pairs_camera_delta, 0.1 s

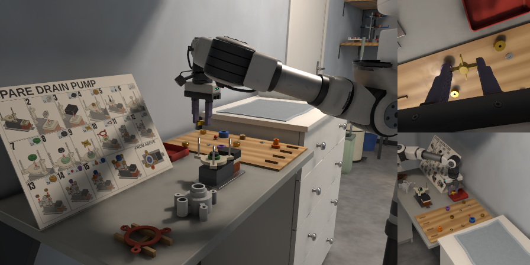R 10 -39 1121, -1 97 26, -78 -18 61, 39. Base. Camera 363, 1 -97 -26

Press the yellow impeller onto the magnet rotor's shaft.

position x=+7 y=+4 z=-57 rotation rx=-0.5 ry=-1.5 rz=-0.4 grip=-9
